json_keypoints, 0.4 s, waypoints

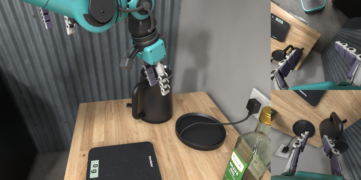R 683 -418 228, 32 -7 -95, 34 94 5, 49. L 610 -57 356, 0 0 -100, 0 100 0, 116. Camera 250 -678 531, 65 53 -54, 61 -79 -3
{"right": {"points": [644.9, -410.0, 341.9, 671.0, -450.1, 226.6, 694.7, -385.7, 230.0]}, "left": {"points": [610.5, -57.6, 476.3, 610.1, 10.7, 356.5, 610.2, -125.3, 356.1]}}

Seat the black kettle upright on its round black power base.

{"right": {"points": [640.6, -323.7, 341.5, 671.0, -361.7, 226.1, 676.3, -290.2, 226.2]}, "left": {"points": [609.9, -57.3, 476.5, 609.7, 10.8, 356.6, 609.9, -125.2, 356.4]}}
